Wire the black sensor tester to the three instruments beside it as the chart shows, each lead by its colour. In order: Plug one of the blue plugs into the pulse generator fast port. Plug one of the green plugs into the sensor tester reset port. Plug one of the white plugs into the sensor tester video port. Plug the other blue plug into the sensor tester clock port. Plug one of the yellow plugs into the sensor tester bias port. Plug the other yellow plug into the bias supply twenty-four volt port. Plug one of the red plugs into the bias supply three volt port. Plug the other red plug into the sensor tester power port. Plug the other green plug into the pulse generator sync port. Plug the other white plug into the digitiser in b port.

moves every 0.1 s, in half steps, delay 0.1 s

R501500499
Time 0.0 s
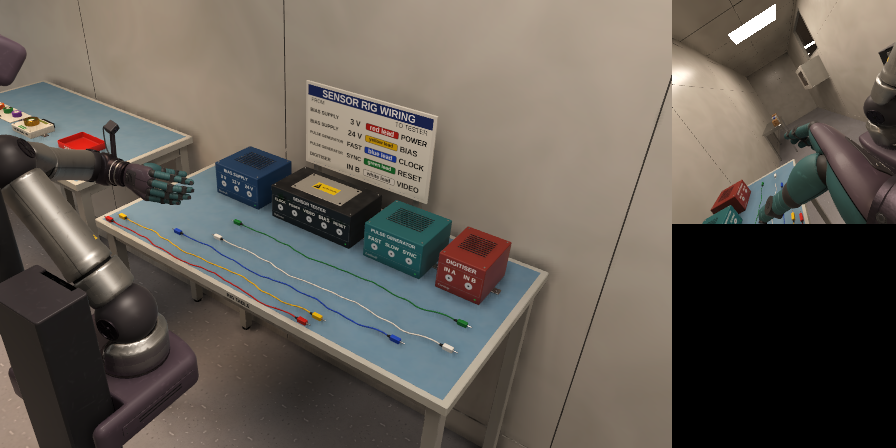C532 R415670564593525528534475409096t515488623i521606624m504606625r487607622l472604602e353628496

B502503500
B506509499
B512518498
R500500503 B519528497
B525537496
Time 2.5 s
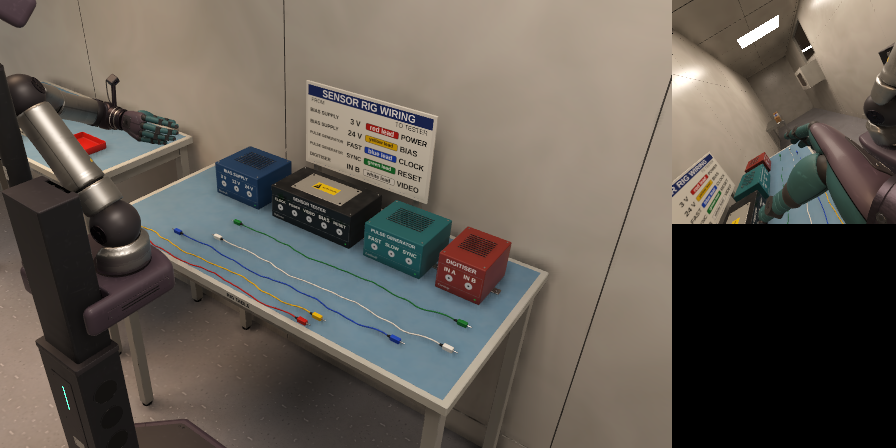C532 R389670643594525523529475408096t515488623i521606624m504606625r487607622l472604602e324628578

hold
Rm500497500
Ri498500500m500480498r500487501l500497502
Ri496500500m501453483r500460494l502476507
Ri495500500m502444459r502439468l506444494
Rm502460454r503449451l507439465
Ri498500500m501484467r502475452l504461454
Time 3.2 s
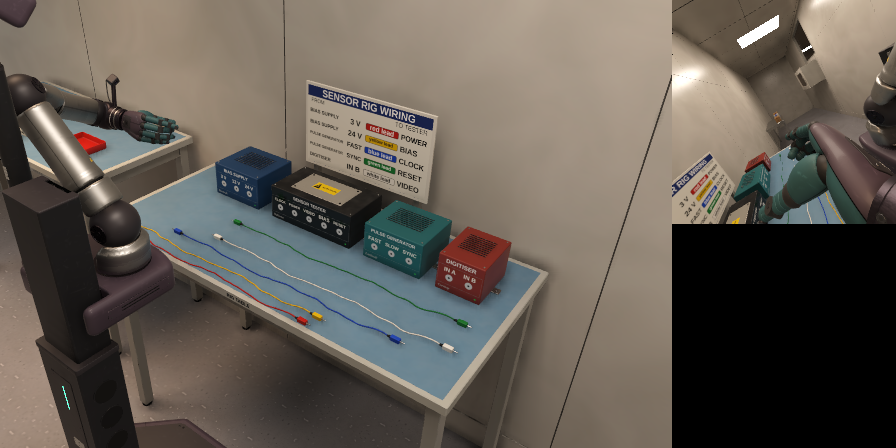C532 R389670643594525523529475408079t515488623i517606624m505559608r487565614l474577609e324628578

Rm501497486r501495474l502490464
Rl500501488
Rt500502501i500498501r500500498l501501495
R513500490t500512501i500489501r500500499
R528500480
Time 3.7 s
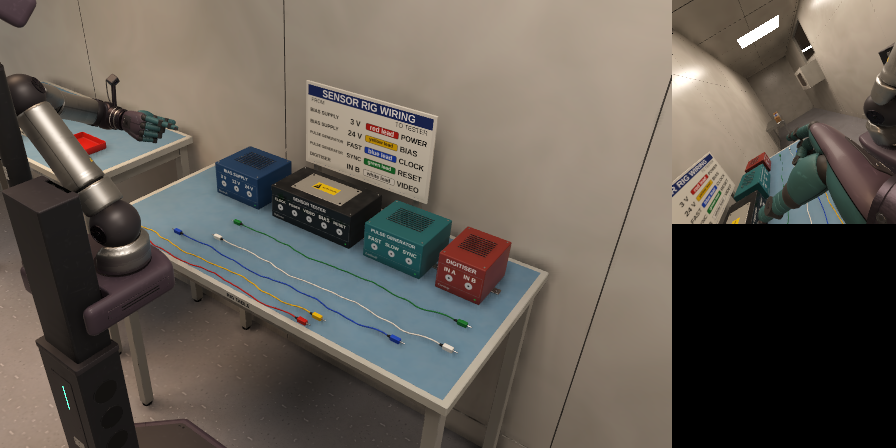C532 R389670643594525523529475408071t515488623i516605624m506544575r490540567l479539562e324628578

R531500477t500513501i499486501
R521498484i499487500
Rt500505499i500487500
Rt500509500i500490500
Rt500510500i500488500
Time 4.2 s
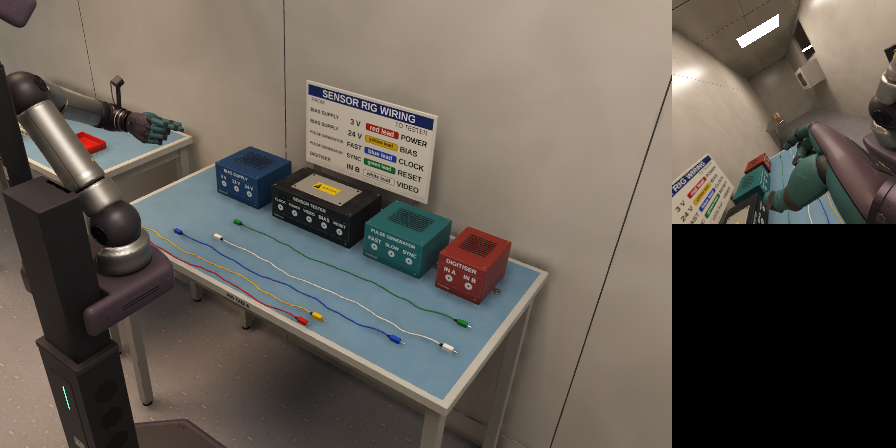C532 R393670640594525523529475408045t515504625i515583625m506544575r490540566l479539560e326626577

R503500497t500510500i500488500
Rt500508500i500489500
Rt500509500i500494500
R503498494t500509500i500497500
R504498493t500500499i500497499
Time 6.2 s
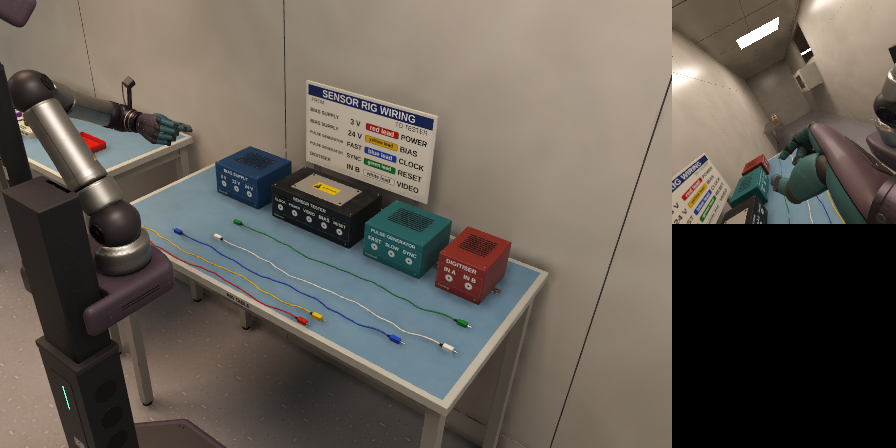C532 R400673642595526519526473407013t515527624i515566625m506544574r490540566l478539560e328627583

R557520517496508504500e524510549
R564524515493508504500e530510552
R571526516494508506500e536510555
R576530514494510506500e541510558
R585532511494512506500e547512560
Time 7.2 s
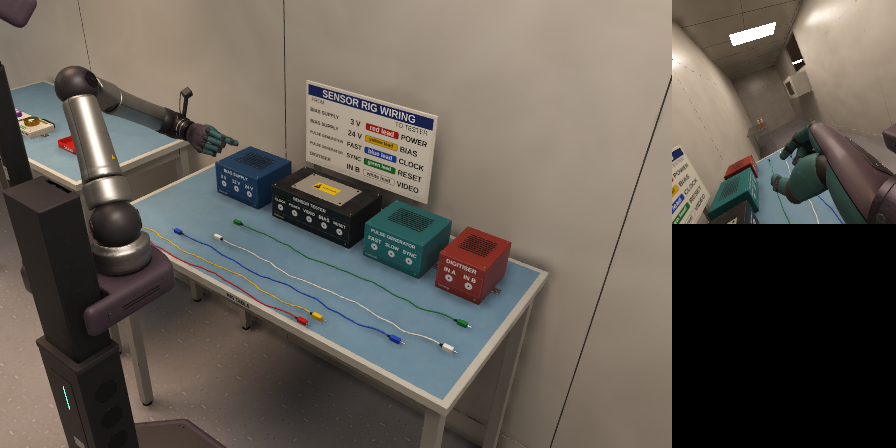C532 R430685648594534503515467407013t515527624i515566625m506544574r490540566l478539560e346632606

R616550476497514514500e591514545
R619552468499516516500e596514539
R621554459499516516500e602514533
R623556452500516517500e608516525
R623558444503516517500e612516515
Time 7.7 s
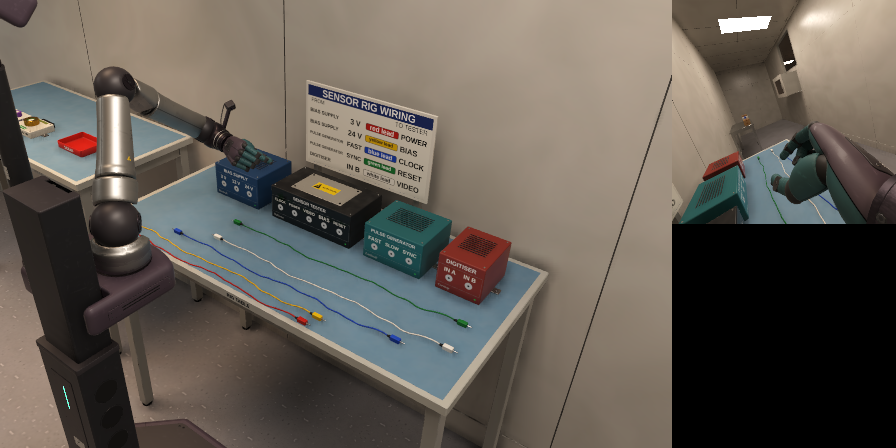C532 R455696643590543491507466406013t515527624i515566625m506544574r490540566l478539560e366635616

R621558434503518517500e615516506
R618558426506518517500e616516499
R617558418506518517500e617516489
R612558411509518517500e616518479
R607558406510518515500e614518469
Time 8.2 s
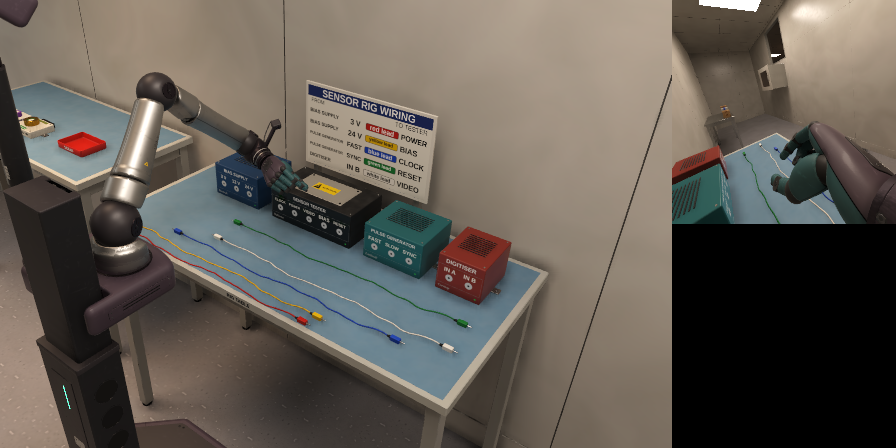C532 R481709630582554480499468405013t515527624i515566625m506544574r490540566l478539560e391638617

R601556400513520515500e611518461
R594554396513520515500e607516454
R588552390513518513500e600516447
R581548389514518511500e594516441
R574546388514518511500e589518436
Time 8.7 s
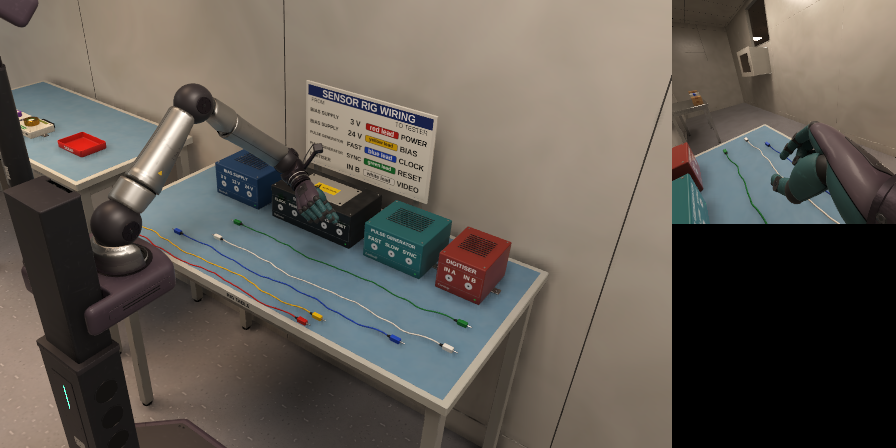C532 R505724607570566473487475404013t515527624i515566625m506544574r490540566l478539560e415642609

R567542389516518510500e581516431
R560540391514518508500e574516427
R554538394516516507500e566516427
R547534395514516506500e559516429
R542530398516516504500e552514430
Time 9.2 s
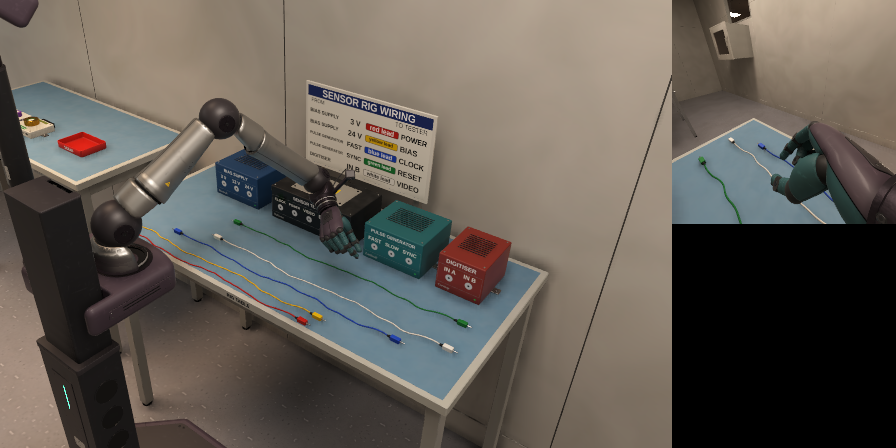C532 R519734583562574472475484404013t515527624i515566625m506544574r490540566l478539560e432646594

R535528402514516503500e545512432
R529524411513514501500e539512435
R525522418513512501500e532510436
R519516423510510501500e526510442
R515514431508510500500e522508449
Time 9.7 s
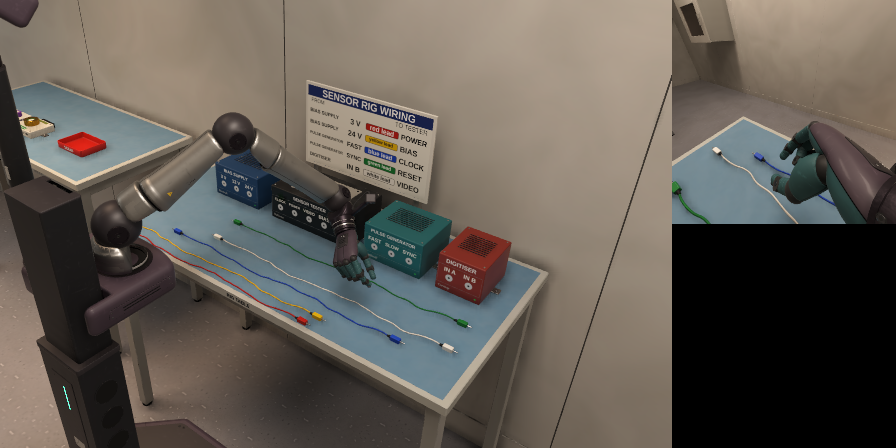C532 R527740563557578473465493407013t515527624i515566625m506544574r490540566l478539560e442648579

R511512441508508500500e518508456
R510510450507508499500e514506463
R507508459506506500500
R505504469504506499500
R501502479
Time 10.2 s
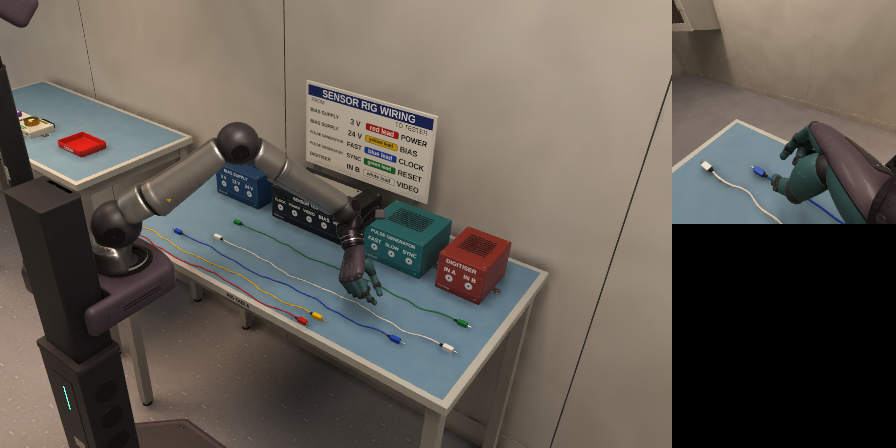C532 R530743550555579474459499409013t515527624i515566625m506544574r490540566l478539560e445650569

hold
hold
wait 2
R499498499
R500502497
R504522496
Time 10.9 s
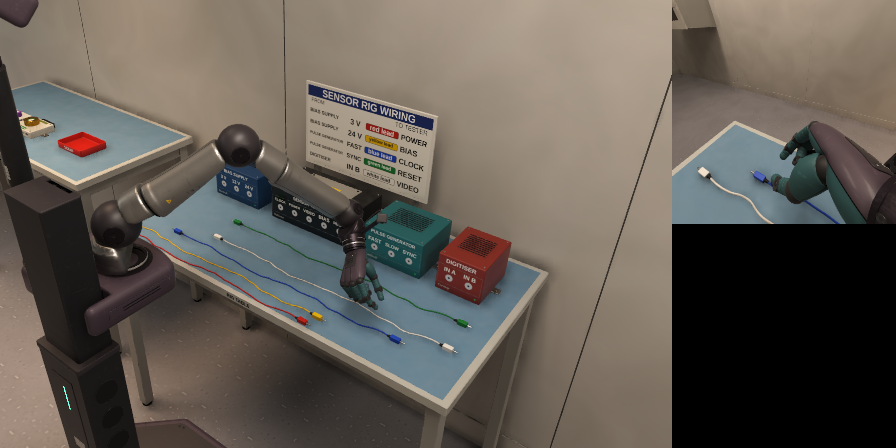C532 R531744547555580474457500410013t515527624i515566625m506544574r490540566l478539560e446650568

R508542491
R514560489
R515562487
R513556490
R510544493
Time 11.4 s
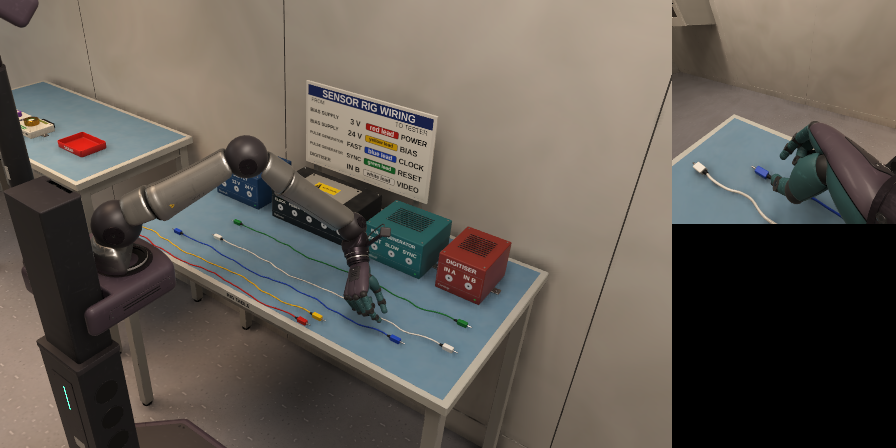C532 R533753546555580474457500410013t515527624i515566625m506544574r490540566l478539560e450657568

R504524496
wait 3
R497498500
hold
R493498501
hold
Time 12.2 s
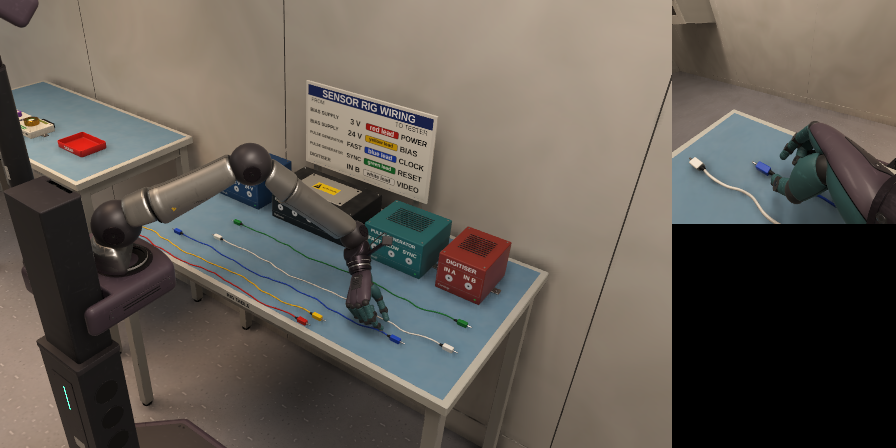C532 R535759545555580474457500410013t515527624i515566625m506544574r490540566l478539560e452662568

R493496501
hold
hold
hold
R514510491499502499500
R532520484
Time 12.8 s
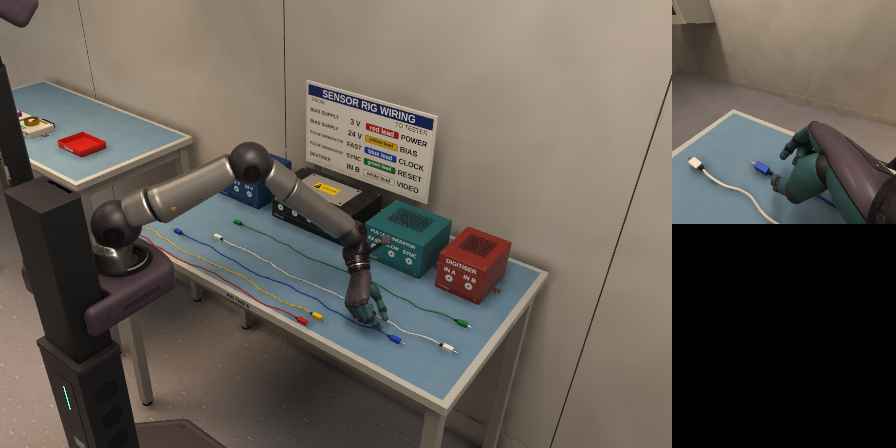C532 R534758545555579474457500410013t515527624i515566625m506544574r490540566l478539560e452661568

R539534480500502500500
R535538481
R523536486501502499500
R511528491
R504516496
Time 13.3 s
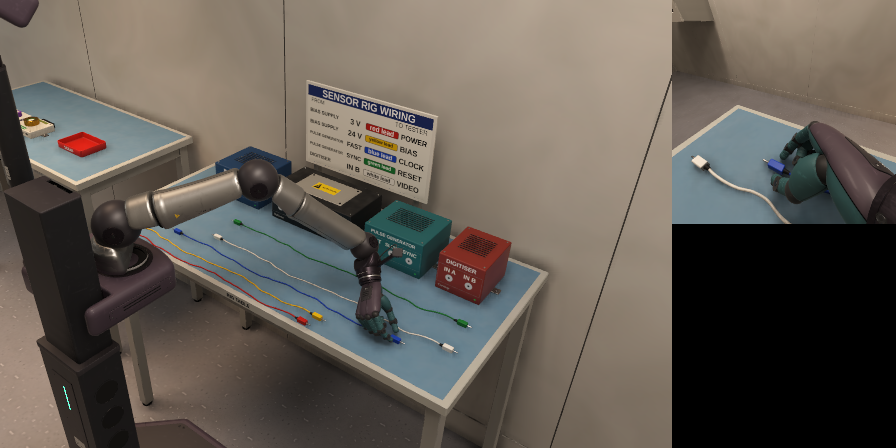C532 R541766541554579473456500410013t515527624i515566625m506544574r490540566l478539560e456671567

hold
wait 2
R497500500t500504500i500497500
R497498500
Ri500497500
Rt499503500i500497500
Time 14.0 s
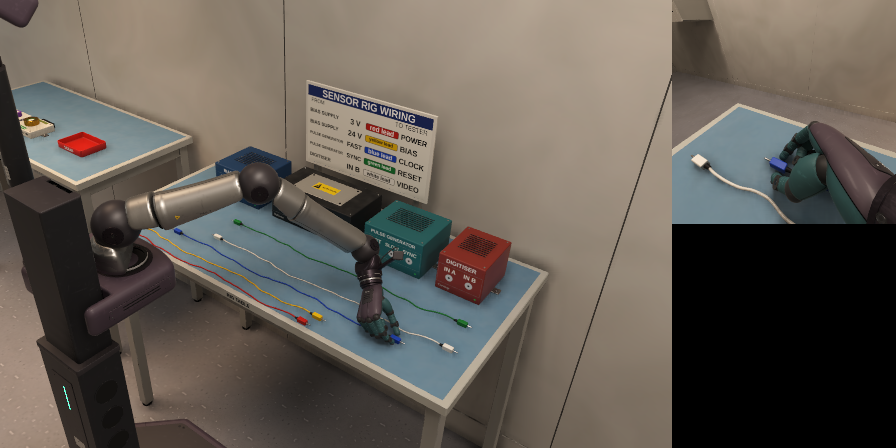C532 R542767541555579473456500410009t516529624i515564625m506544574r490540566l478539560e457673566

Rt499503500i500497500
Ri500496500
Rt499503500i500496500
Rt499503500i500496500
Rt499504500
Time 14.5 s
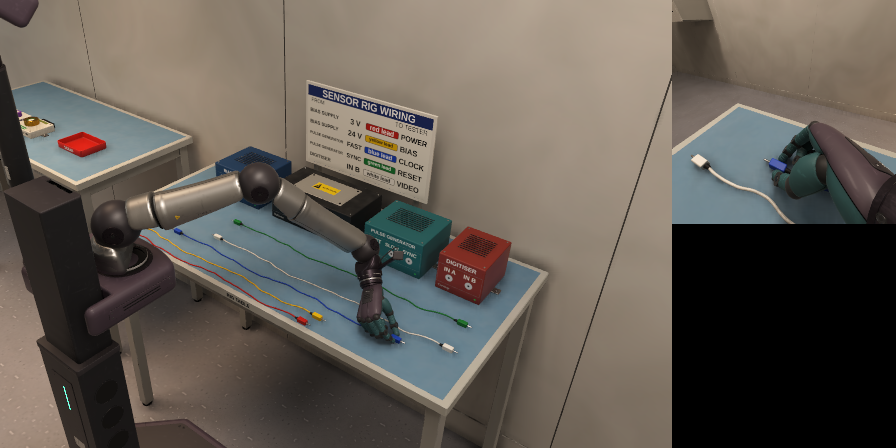C532 R542767541555579473456500410004t516533624i516560625m506544574r490540566l478539560e457673566

R497496500t500505498i501495498m500500499r500500499l501500499
R497478500500498500500t500511496i502489496m500500497r500500497l501500497
R496456504500496500500t501513495i503486495
R490428516500484500500t501508498i501493498m500500497r500500497l501500497
R483418528500474500500t501505499i500494498m500500497r500500497l501500497
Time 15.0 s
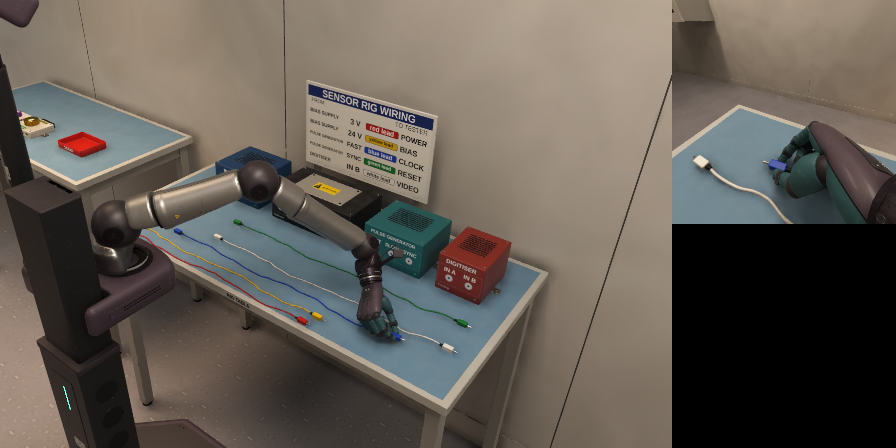C532 R542764541555579474457500410001t515535624i516558625m506544572r490540564l479539558e456671566

R479424541500462500500i500494498m500500497
R475442548500456500500m500500497r500500497l500500498
R475462551500454500500m500500497r500500497l500500498
R475474554500452500500
R474482558500452500500t502507498m500500497r500501498l500501498
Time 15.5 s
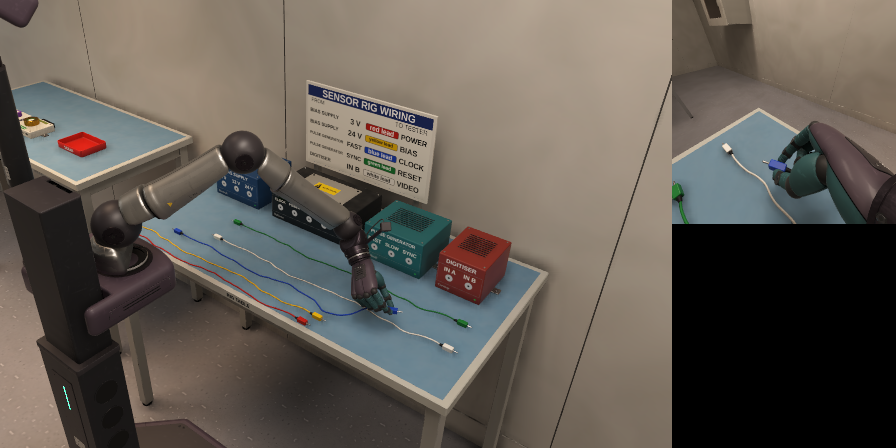C532 R538750551560579489482500402002t515534624i516558625m507544568r490540560l479539554e447652567

R471486564500452500500t502506498m500500497
R468490570500452500500
R468492572500452500500t501506498m500501498r499501499l500501499
R468494578500452500500
R467494579500452500500
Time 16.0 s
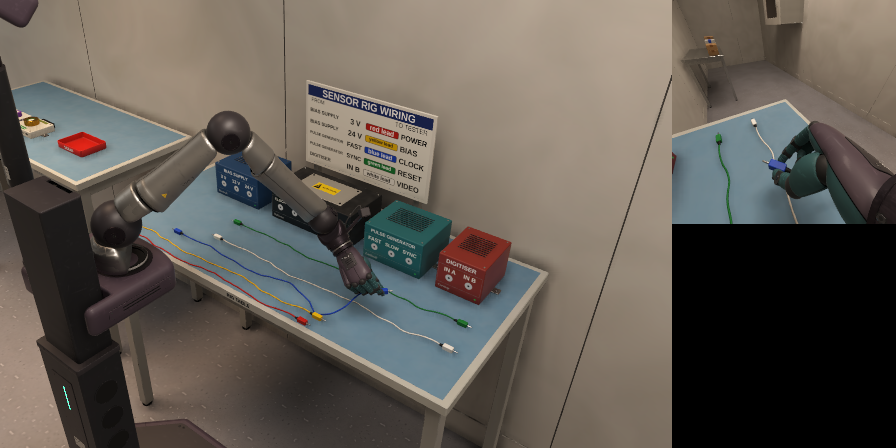C532 R533747566560579511518500402002t516534624i516558625m507544564r490541558l479541552e440642569

R465496584500452500500r500502499
R465500587501452501500
R465500589501452501500
R465502589501452501500
R467504591500452500500
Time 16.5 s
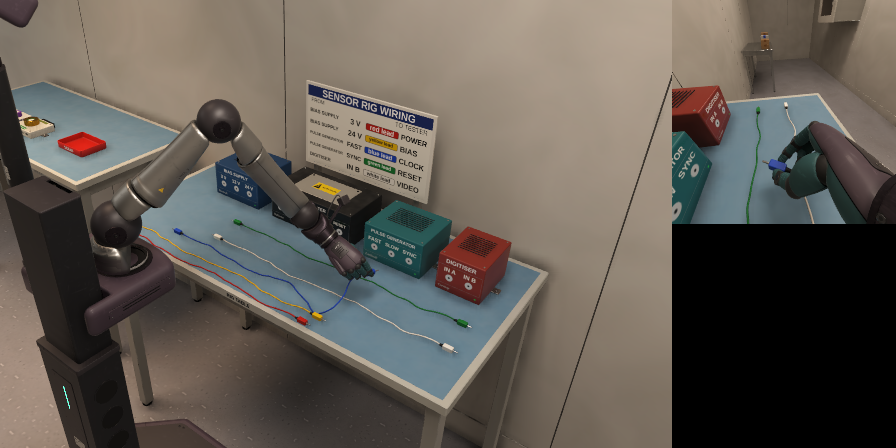C532 R526747585552579531552500414002t516534624i516558625m507545563r490543556l478541551e434637572

R471508592500452500500
R478516594500454500500
R488524589500456500500
R506534579500466500500
R525538566500478500500t501507498
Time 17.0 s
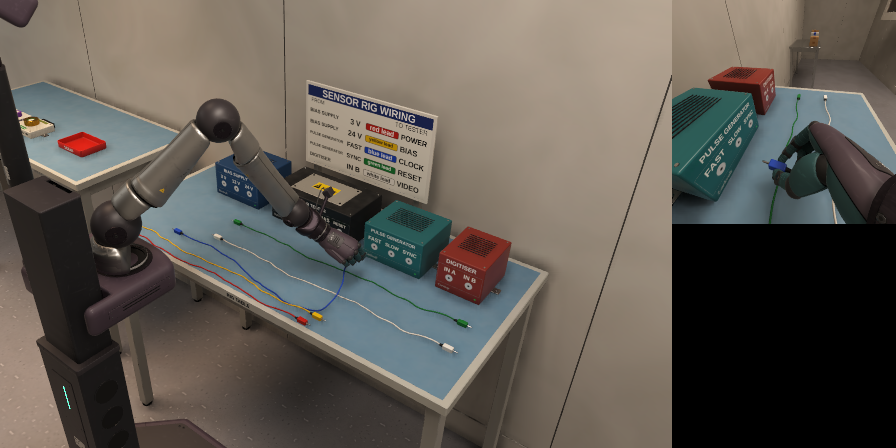C532 R520749604539580546576500435002t516534624i516558625m507545563r490543556l478541551e435638572

R532532553499488501500t501509498i501492497
R530520544t501506498i501494498
R519508527500498500500
hold
hold
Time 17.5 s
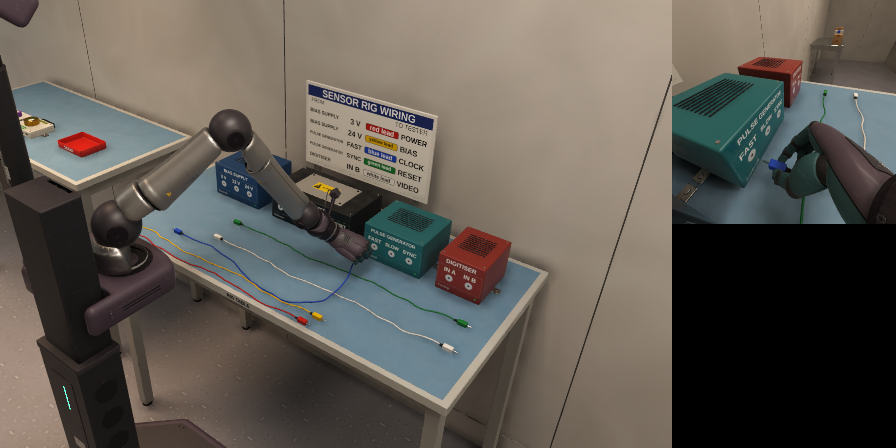C532 R525756618532581550584500446002t516534624i516558625m507545563r490543556l478541551e440645578

hold
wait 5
R503498503
R507496507499502501500
R510496510499504501500
R510496513
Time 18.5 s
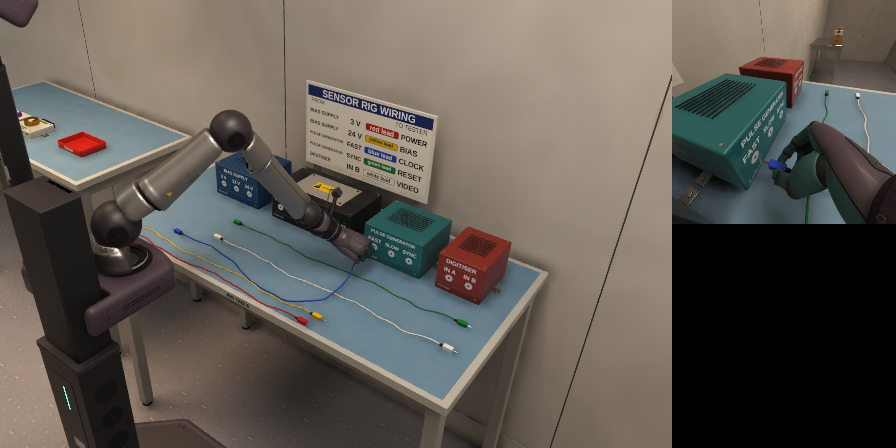C532 R527756619532581550584500446002t516534624i516558625m507545563r490543556l478541551e440646579

R509496511
R507496510
R506498508
R504498510
hold
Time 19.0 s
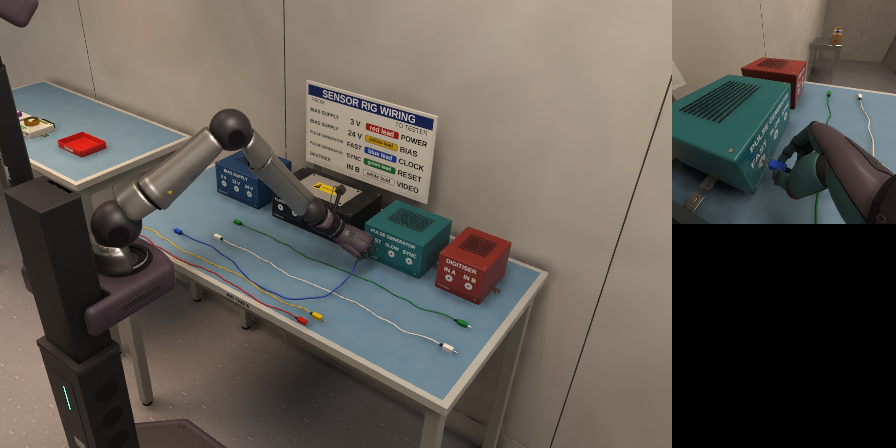C532 R529756621532581549583500445002t516534624i516558625m507545563r490543556l478541551e439647583

hold
hold
R500498503500496500500t502507498i501493497
R501498507500490500500t502513496i502487495m500500501r500500501
R503498511500486500500t503515495i503485494m499500500r499500500
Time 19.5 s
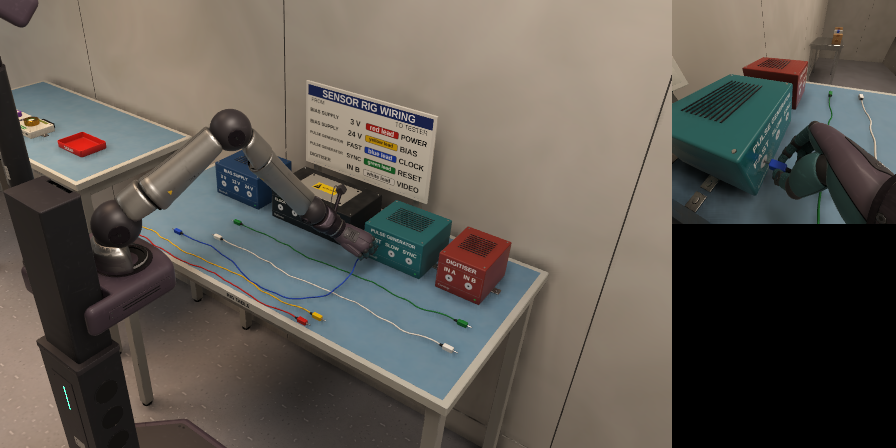C532 R529756622532581549584500446002t516534624i516558625m507545563r490543556l478541551e439647584

R504498513500486500500t503517494i503484494
R504498516500488500500t503520493i503480492m500500499r500500499
R502498518t504523491i504477490
R502500518t504526489i506473487
R502498521t504529486i506470484
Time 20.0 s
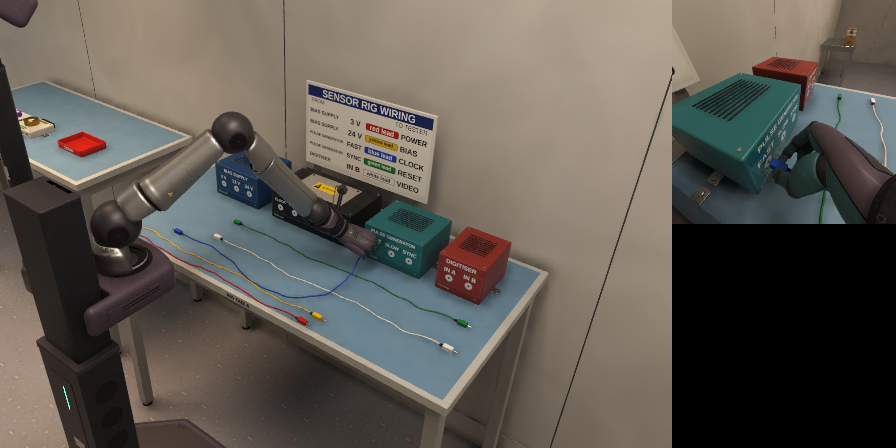C532 R530756624528581551588500452001t516536623i516558625m507545563r490543556l478541551e441648581

R502500524t505532484i507467482l500501500
R503500525
hold
R502500524t505532484
hold
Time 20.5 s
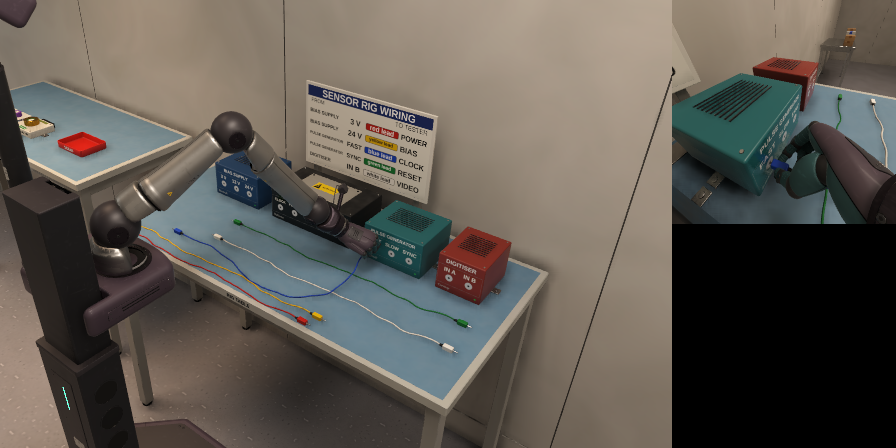C532 R531756624528582551588500452000t514537623i516558625m507545563r490543556l478542551e440649583

hold
R499500524
R497500525
R496500527
R495500528
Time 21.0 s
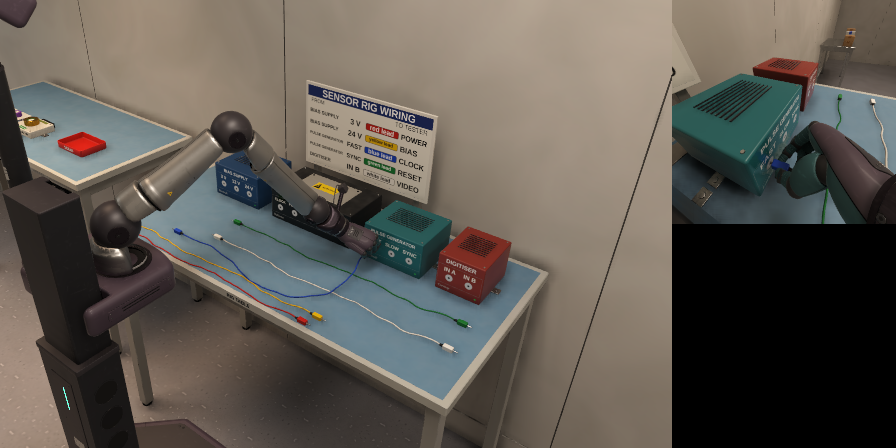C532 R531756624528582551587500451000t513537623i516558625m507545563r490543556l478542551e440648584

hold
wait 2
R496502530
R495502531
hold
R493502533
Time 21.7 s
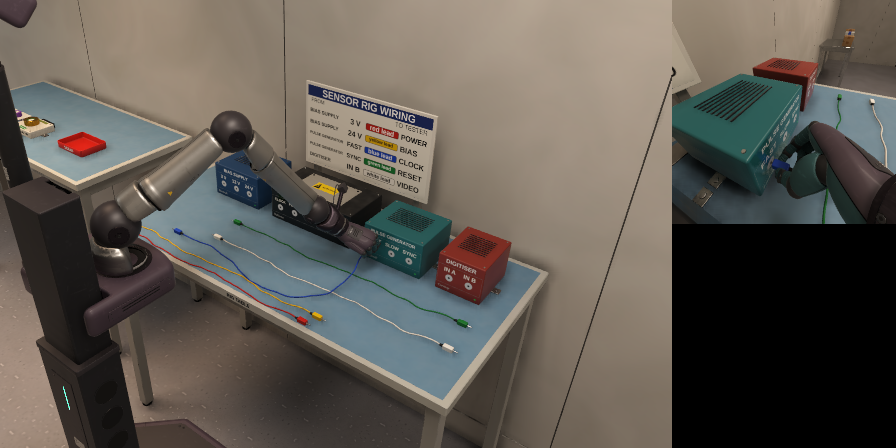C532 R531756624528582550587500451000t513537623i516559625m507545563r490543556l478542551e440648584

hold
hold
hold
R493502533
hold
R493502535
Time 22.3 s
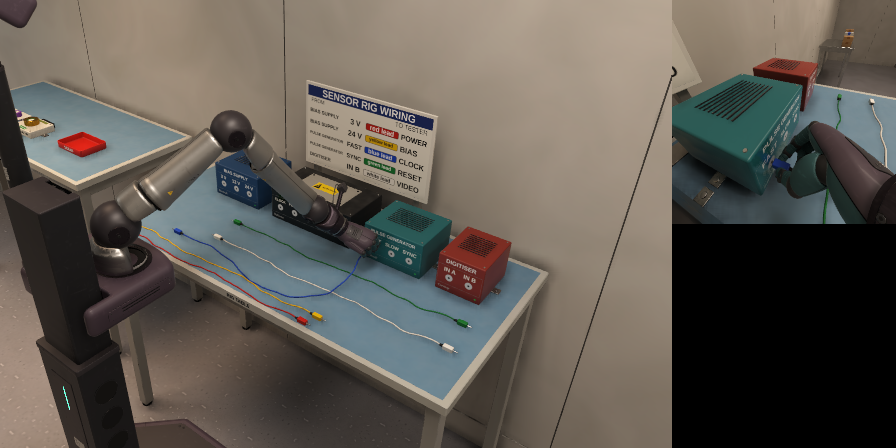C532 R530755625529582550587500451000t512538623i516560625m507545563r490543556l478542551e439648585

R495502537
hold
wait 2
R493504535
R495504537
R493504538
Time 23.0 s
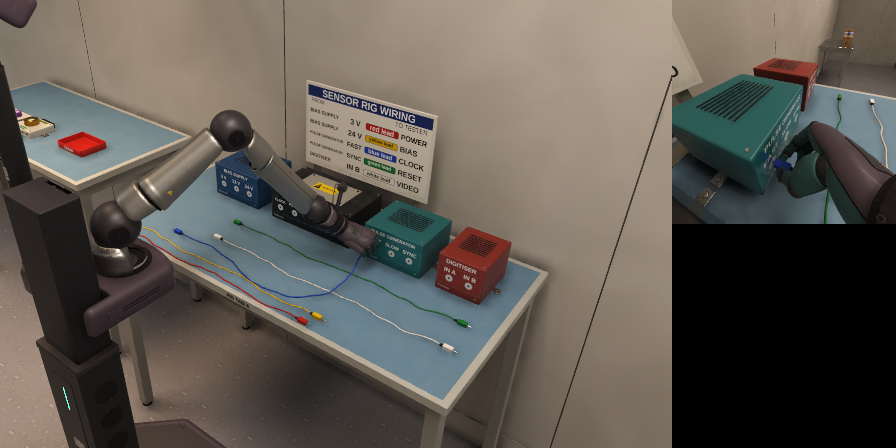C532 R530755625529582550587499451000t511539622i515561626m507545563r490543556l478542551e439648586

R495504540
hold
hold
hold
R495504526
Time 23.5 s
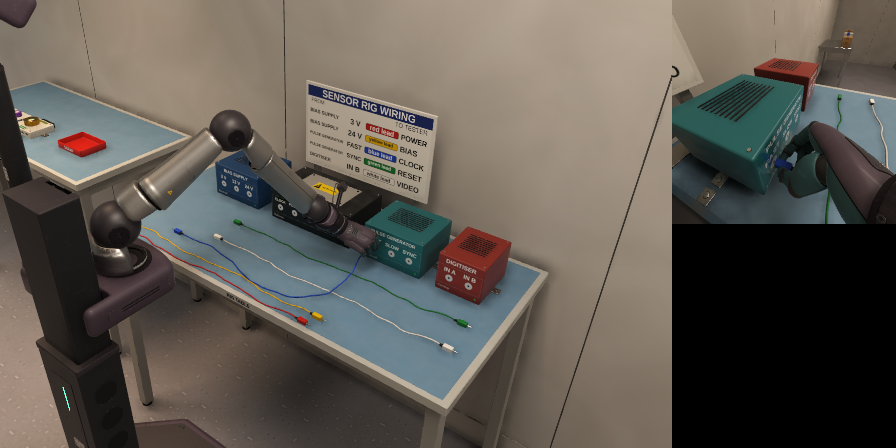C532 R530755626529582550587499450000t510540622i515562626m507545563r490543556l478542551e439649586

R496502516
R496500507
R497498500
hold
R497498503
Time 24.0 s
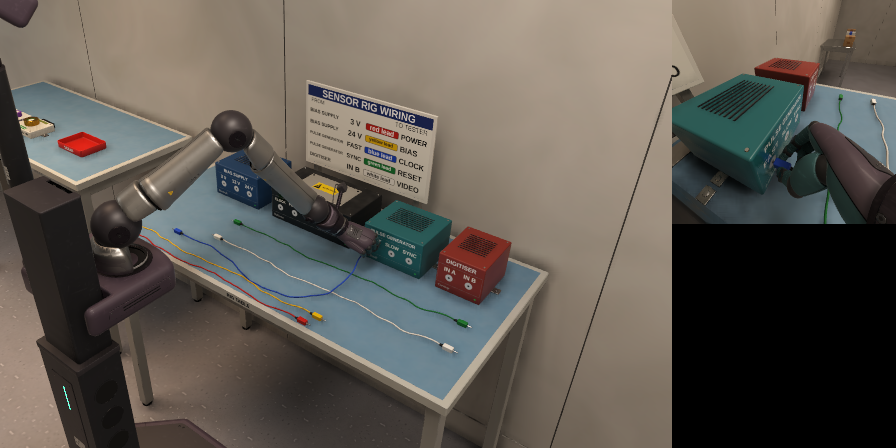C532 R530755625528581551588500452000t511539622i515561626m507545563r490543556l478542551e440648584

hold
hold
hold
Rt503516494i503480493
Rt500501500i500500501
Rt500498500i500502500
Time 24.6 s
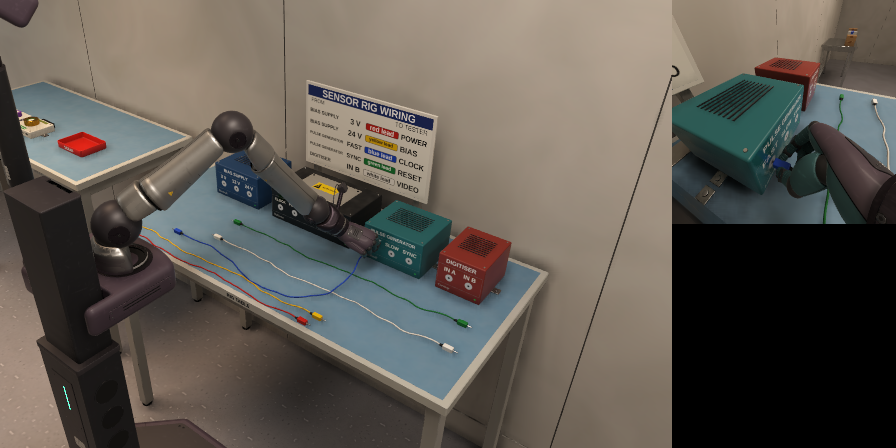C532 R530755625528581551588500452000t512539622i515561626m507545563r490543556l478542551e440648583

Rt501496500i500504500
Rt501496500i500503499
hold
R497498500
hold
